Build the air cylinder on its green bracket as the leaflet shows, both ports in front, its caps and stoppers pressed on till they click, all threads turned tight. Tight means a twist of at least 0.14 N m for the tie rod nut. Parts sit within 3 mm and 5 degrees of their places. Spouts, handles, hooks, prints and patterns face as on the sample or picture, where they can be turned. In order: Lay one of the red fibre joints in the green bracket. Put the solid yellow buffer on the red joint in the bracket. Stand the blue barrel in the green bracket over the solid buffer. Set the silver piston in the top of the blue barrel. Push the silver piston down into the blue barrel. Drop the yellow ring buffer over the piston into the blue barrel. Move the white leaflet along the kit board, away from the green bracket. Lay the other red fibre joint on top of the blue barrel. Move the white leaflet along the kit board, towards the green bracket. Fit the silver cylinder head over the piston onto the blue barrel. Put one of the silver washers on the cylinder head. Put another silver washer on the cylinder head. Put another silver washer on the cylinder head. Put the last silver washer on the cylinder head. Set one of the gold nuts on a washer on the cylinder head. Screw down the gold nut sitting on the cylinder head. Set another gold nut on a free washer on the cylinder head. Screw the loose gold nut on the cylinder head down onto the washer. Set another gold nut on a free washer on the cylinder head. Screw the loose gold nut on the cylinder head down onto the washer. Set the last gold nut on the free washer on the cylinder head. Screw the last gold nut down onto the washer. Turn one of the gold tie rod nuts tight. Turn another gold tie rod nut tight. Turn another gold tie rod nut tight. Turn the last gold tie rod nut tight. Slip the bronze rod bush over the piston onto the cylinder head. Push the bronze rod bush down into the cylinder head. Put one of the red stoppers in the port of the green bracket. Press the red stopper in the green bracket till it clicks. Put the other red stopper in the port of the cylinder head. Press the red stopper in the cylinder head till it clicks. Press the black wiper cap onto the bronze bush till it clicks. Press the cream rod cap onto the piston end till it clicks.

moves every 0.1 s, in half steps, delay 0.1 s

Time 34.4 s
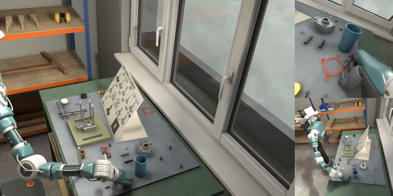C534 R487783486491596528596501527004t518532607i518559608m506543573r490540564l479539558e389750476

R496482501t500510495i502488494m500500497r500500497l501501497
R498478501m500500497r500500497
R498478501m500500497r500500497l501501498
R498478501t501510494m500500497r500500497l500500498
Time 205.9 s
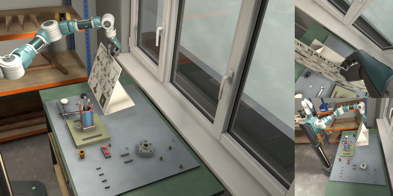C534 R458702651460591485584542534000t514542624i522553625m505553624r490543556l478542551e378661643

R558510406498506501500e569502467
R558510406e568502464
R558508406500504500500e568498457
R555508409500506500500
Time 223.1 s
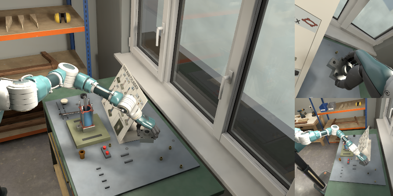C534 R514749539500600500600500504064t516508625i521587625m504587625r488587622l473585609e413678556

R497450497e506454498
R497450499e506452500
R497454499l500499500e506456500
R497458497e506462498
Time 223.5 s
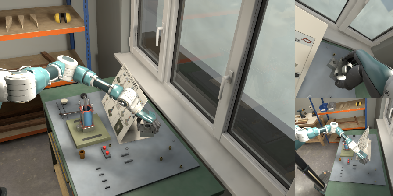C534 R514740539500600500600500504064t516508625i521587625m504587625r488587622l473585609e413668556

R499460496e506462498
R499464496e507466495
R497476499e507478495
Re505494496
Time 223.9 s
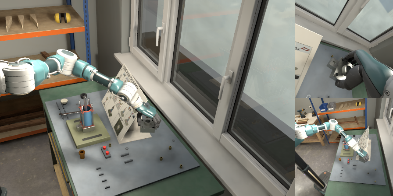C534 R514733539500600500600500504064t515508625i521587625m504587625r488587622l473585609e413661555

hold
hold
R499494496
hold
R495490498502498499500
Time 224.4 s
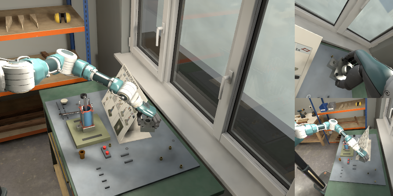C534 R514734539500600500600500504064t515508625i521587625m504587625r488587622l473585609e413662555

R489482500502492499500i500475497l501497500
R484470502500484500500
R475458507500476500500
R467450509500468500500
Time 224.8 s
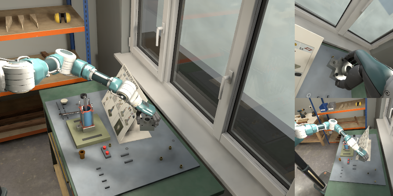C534 R512730539500600500599500512064t515508625i521586625m504587625r488587622l473584609e410662556

R462448511500464500500t501543489r500494499l499497501e485490505
R458452513500462500500e485490505
R456456513501462502500e485492505
R450462515501462502500e482496504
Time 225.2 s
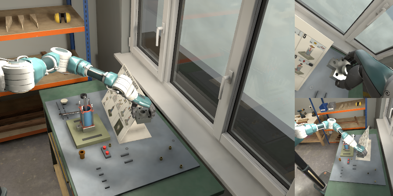C534 R505721543501600500593499538064t515508624i521586625m504587625r487587622l472584609e405660557

R448466516502464499500e478496503
R443474518500462500500e475498502
R441480519501462502500e475500502
R437484520501462502500e473504501
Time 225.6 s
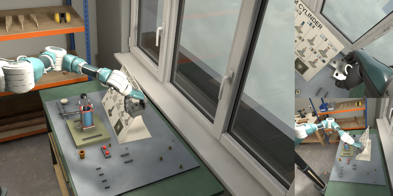C534 R494715547501600500579499562064t515508624i521586625m504587625r487587622l472584609e399660558

R437486520501462502500e471502502
R435488521500462500500l501498500e470502500
R436488522500462500500e472500499
R436488522501464502500
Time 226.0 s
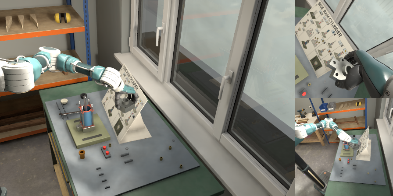C534 R481713552501600500559500581064t515508624i521586625m504587625r487587622l473584609e392660558

R435488521501464502500e473484503
R435488521501462502500e475460509
R435486521502462499500e482438510
R435486521500462500500e482434508
